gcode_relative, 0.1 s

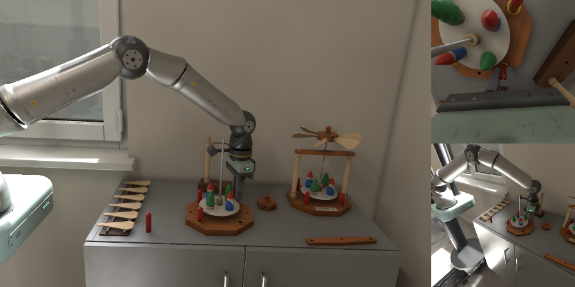R 647 255 48, 0 0 -100, -26 97 0, 13. Camera 522 -693 492, 5 96 -29, 100 -4 5

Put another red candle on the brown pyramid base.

G91 G1 X-0.1 Y0.0 Z0.6 A0.0 B0.0 C0.0 S0.0
